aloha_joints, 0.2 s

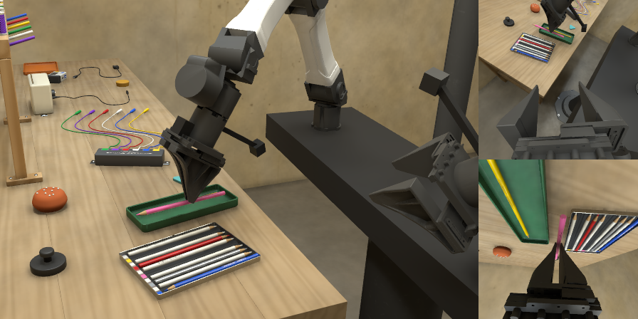R joints 39 33 92 25 102 20, 453 -12 63, 53 15 -84, -27 96 0, 7. L joints -44 -18 141 79 41 81, 252 266 192, 36 -71 -60, -76 -60 25, 75. Camera 644 838 489, -28 -88 -38, -95 30 2
[-0.769, -0.319, 2.453, 1.381, 0.707, 1.409, 1.00, 0.678, 0.567, 1.605, 0.431, 1.789, 0.348, 0.09]

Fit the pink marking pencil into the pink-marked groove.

[-0.769, -0.319, 2.453, 1.381, 0.707, 1.409, 1.00, 0.729, 0.689, 1.421, 0.508, 1.804, 0.378, 0.07]
